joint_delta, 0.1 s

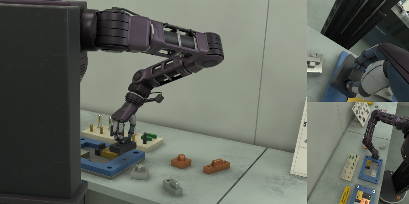R joints 76 55 -112 115 108 -63 -97, 289 -160 926, 0 -1 -100, -82 58 -1, 23, tips 13 21 104, 21 57 105, 5 57 105, -9 35 47, -18 35 43. Torso joints 777. Base. Camera -949 -392 1371, 96 11 -25, 13 -99 3

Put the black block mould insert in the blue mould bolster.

R500381504459504483493485t504531487i497484494m500484493r500500500l500500500 T502 B500500500
